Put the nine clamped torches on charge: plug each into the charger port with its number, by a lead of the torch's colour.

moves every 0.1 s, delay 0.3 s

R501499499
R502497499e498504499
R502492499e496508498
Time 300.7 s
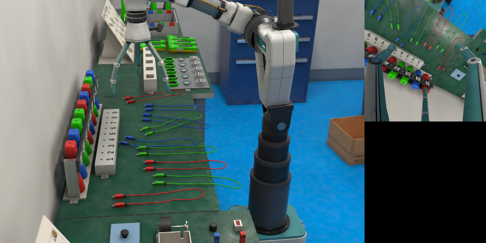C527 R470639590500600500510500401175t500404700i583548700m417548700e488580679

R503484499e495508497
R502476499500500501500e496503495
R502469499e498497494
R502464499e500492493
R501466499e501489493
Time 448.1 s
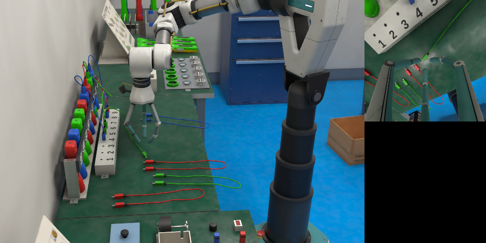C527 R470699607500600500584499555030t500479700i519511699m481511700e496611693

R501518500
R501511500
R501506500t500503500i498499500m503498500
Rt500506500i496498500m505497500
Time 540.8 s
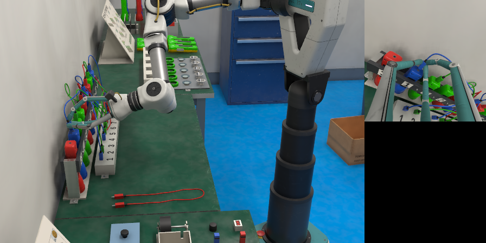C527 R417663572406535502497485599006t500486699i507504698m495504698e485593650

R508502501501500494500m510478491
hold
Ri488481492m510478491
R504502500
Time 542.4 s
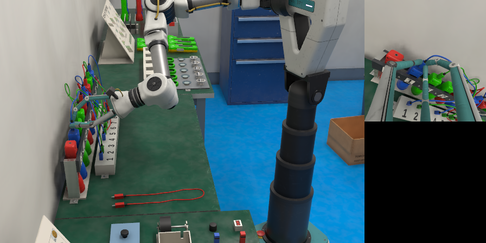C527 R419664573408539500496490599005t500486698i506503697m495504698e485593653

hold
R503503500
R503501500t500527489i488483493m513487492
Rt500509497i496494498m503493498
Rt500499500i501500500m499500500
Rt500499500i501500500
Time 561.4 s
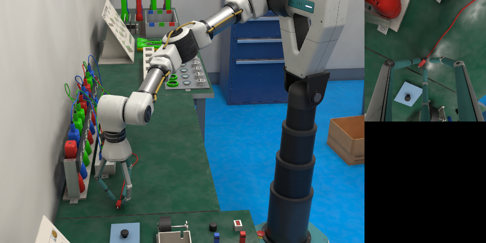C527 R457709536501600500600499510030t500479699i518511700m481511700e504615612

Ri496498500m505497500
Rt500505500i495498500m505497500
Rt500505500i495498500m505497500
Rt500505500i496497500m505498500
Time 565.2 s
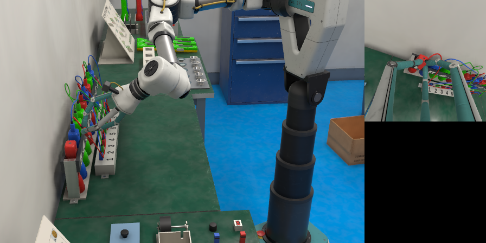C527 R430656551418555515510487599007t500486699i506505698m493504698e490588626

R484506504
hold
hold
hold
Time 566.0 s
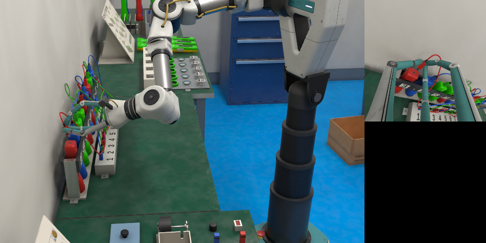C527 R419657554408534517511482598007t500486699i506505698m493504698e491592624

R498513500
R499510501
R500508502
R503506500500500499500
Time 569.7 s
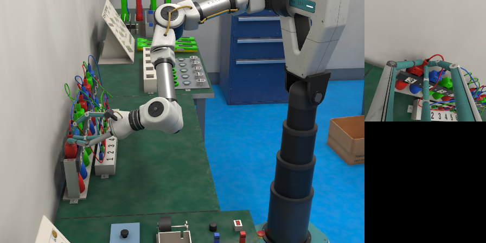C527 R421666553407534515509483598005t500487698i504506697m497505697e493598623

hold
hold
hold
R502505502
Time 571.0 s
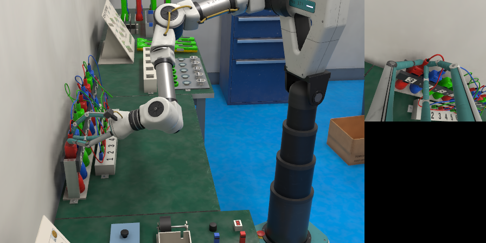C527 R421666553407534515509483598005t500487698i503506696m497505697e493598623

Rt500499500i501500500m500501500
R502501502t500499500i501500500m500501500
Rt500499500i502500500m499501500
Rt500499500i501500500
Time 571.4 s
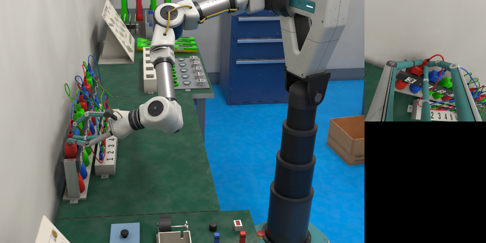C527 R421666553407535515509482598007t500486698i504507697m496506697e492598624

R502498500
R501494500
R499490500t500501499
R498488500
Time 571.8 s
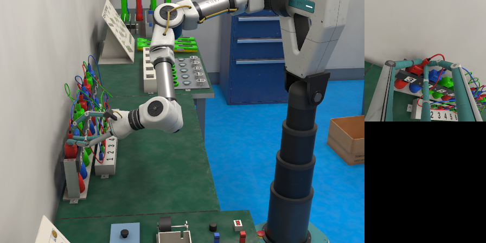C527 R421666554408535515509482598012t500483699i506508697m494506697e492598624

R498489500
R499492499t500501500
hold
hold
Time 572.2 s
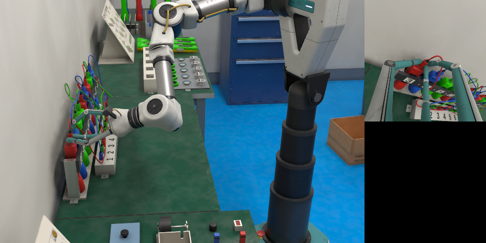C527 R420664554408535515509482598012t500483698i506509697m494507697e492596624

Rt500499501i504498502m497499502
R502498500t500501501i502497502m499497502
hold
Rt500503501i498498501m499499501
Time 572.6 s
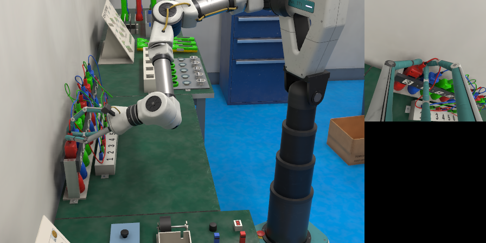C527 R420663554408535515509482598011t500484698i506508697m494507698e492596624

Rt500499501i497498501m498500500
Ri496497500
Rt500501499i499499499m501498499
Rt500510497i490494495m511493496
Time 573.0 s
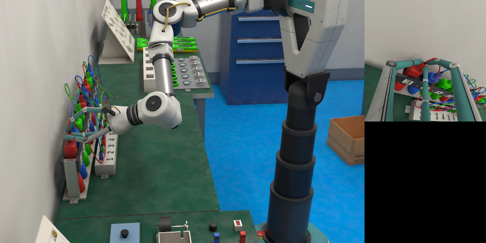C527 R420663554408535515509482598011t500484700i508505700m492506700e492596624

Rt500517494i481489490m520488491
Rt500520493i476486488m524486489
Rm522486489
Rt500519493m522485488
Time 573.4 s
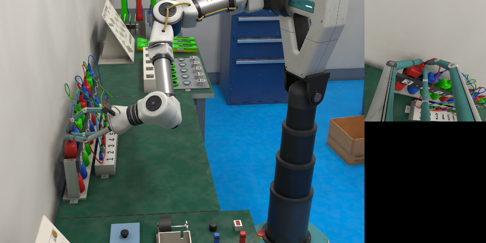C527 R420663554408535515509482598007t500486699i506504699m493505699e492595624

Ri477486488m523485488
Rt500520493i476486488m523484488
Rt500520492i475486487m524484487
Rt500522492i474485486m524482487
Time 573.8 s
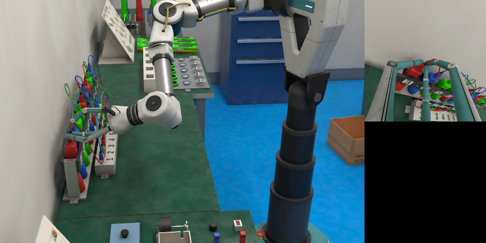C527 R420663554408535515509482598005t500487698i505503698m495505698e492595624

Rt500524490i471483483m527481484
Rt500526490i469482482m529479483
R501501500
R501503500
R502506500m527479483
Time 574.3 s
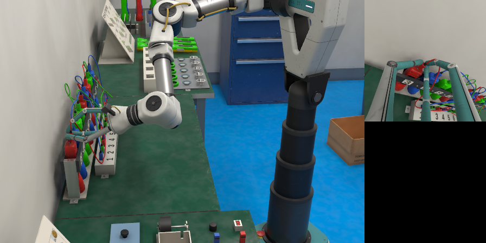C527 R420663554408535515509482598003t500487698i504503698m498506698e492595624

R502507500
R502508500
R501507500500500499500
hold
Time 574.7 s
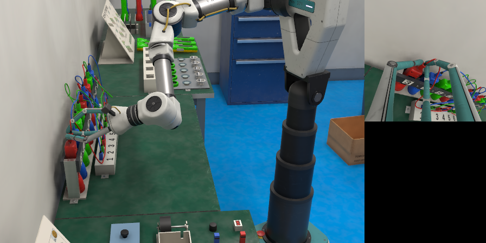C527 R420663554407535515510482598003t500488698i504503698m499506698e492596624

hold
R501507499502500497500t500529487i464479478m531476480
R500508498503500495500t500532485i461477475m534474477
R499510498504500494500t500533485i460477474m534474476
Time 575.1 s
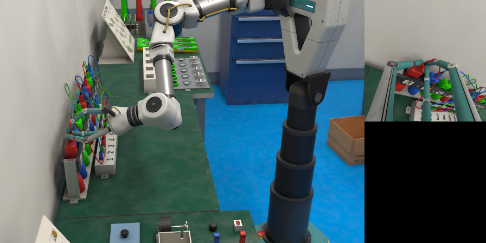C527 R420663554407535515510483598003t500488698i504503698m499507697e492596624

R500511499
R502508499503500497500i468483478m520474482
Rm520473482
Rt500489505i509505505m487493507
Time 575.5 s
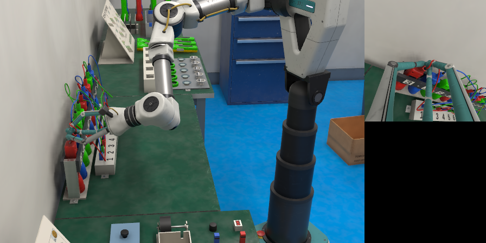C527 R419665554409538516509480598005t500494695i495497695m513507693e492596623

hold
Rt500500501i498499500m495489501
Rt500521492i479490489m515479487
Rt500533485i465483477m530471475
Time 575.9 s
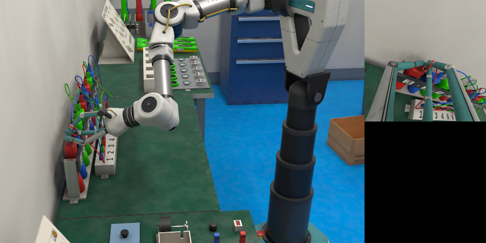C527 R419666554410539517509478597008t500486699i498496696m509508698e493597623

Rt500533484i463482475m531471474
hold
R505503498t500497503i508507505m485493505
R503503499t500498503
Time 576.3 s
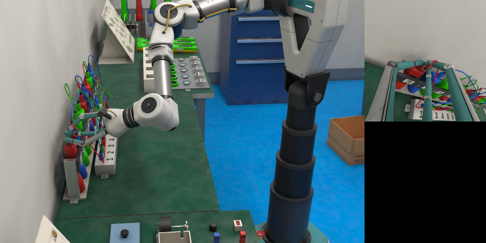C527 R418665554409538518510478597011t500490697i493494695m516506694e493597622

R500501501t500500502e499497502
R498500502t500505500
Rt500506500
Rt500507499i506505503
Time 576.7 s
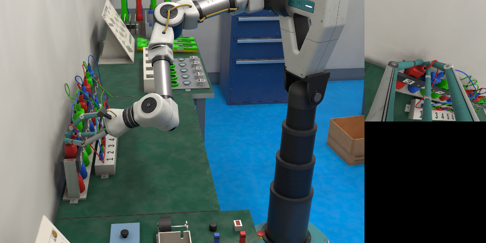C527 R418666554410539517509478597006t500487700i496496697m506507699e493597622

Rt500508499
Rt500508499
Rt500509499
R499498501t500510498
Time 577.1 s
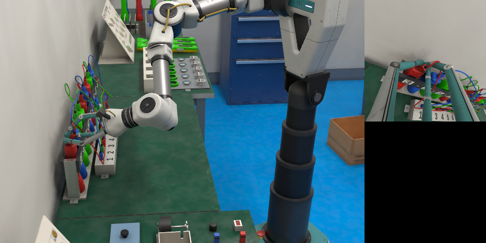C527 R418666554410539517509478597005t500490701i494497696m505508699e492596623

R497498501t500508497i504501502m498490499
R495497502t500520491i488491493m515480490
R495497502t500533484i473483483m530471479
Rt500539479i467479475m538467470
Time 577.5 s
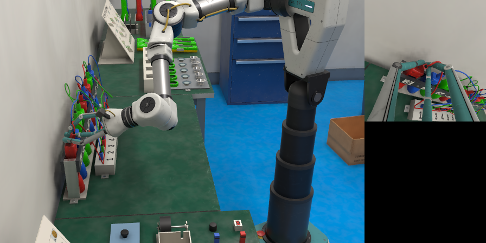C527 R417666554410539517509478597004t500492702i494498697m505509700e492596623

Rt500532482i476484481m530472474
Rt500527485i482487486m522476479
Ri486490490m518478482
hold
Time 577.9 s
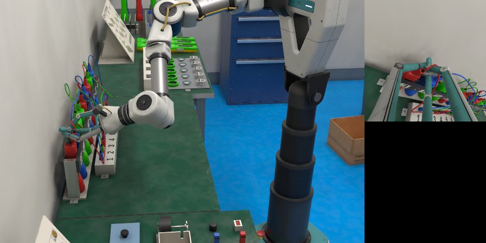C527 R415664556409538517509478597024t500506695i476488685m522499690e492595624

hold
R503500498
R504494498
R505488498
R508483499
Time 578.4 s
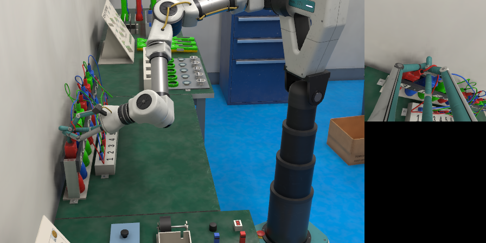C527 R415664555409539517509478597024t500506695i476488685m522499690e492595624

R515483498t500520490i495495496m512481488
R520483497t500516491i501498502m507485493
R526486496t500510495i507502506m500489498
R531487495t500504499i514506511m492493503
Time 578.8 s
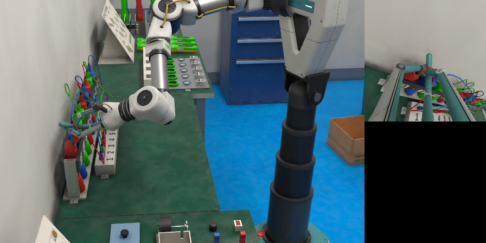C527 R417660555410539517509478597043t500513692i465482678m531494684e491592625

R536488494t500503500i515507511m492493504
R539487493499501499500t500507497i510504508m497490500
R539490492495503492500t500512494i505501503m503487495
R536494493490505485500t500515491i502499500m507485491
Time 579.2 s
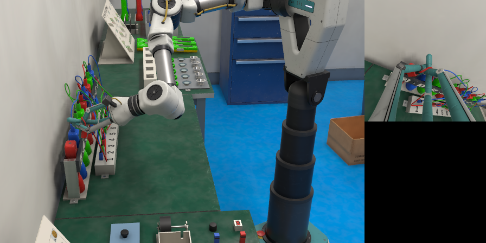C527 R425656553410539517508478597037t500510694i467483682m527496688e491590625

R531497494485508479500t500518490i499497498m509483489
R528500495482510477500t500520488i497496496m512482487
R524502495480512476500
R521505496479515476500i498497498m509483489
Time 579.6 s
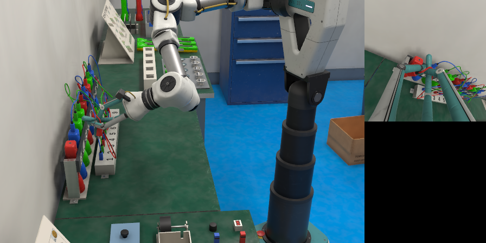C527 R437655551416552517510485598040t500512693i465482680m528495686e490588626

R519507496479517477500t500516491i502499502m506486493
R518510497480519477500t500509496i510503508m498490500
R517512497482520477500t500501500i517508513m489495505
R517514497483521477500
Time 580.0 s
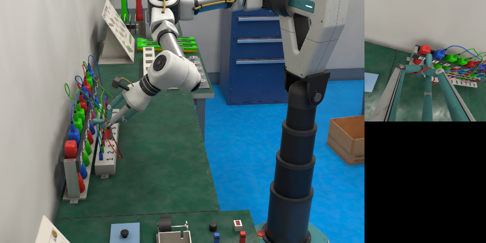C527 R445658550435575513524504597043t500513693i464482678m530494685e489590631

R517515497485522476500t500503499i515507510
R517517497486522476500m494493501
R516519497488523477500
R516522497489524477500
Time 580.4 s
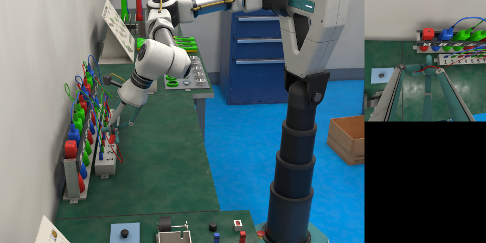C527 R452664549459591509547513587036t500510694i467483682m526496689e488594634

R517524497491525479500
R519527497492527482500
R520529497494529486500e505520500
R521531497496530489500e506521500
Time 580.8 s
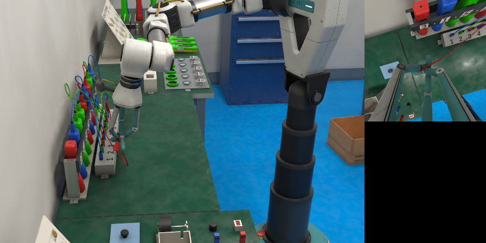C527 R458671548485599504571508570036t500510695i467483682m526496689e489600634

R521532497497530493500e505519499
R519531497499530497500t500506497i512505507m496491500e507521499
R517529497500527499500t500505498i514506508m495492501
R515527497500524500500t500508496i510504506m498490498
